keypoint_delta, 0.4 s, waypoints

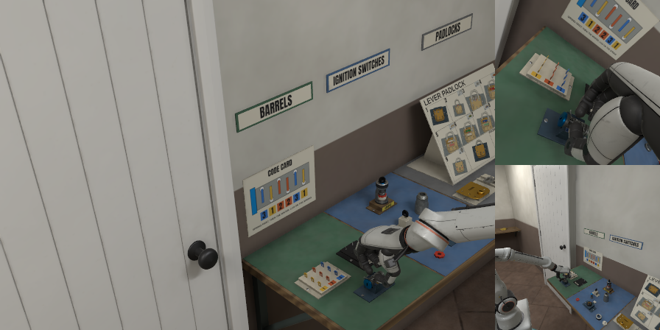R 243 1103 1303, -7 99 12, -55 -14 83, 1, tips 24 50 155, 25 84 157, 9 61 105, -14 57 94, -30 56 85. Base. Camera 1144, -4 49 87, 100 8 0

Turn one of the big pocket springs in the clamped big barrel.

R498502498496499503501500496t500500500i500499500m500500500r500500500l500500500 B500500500
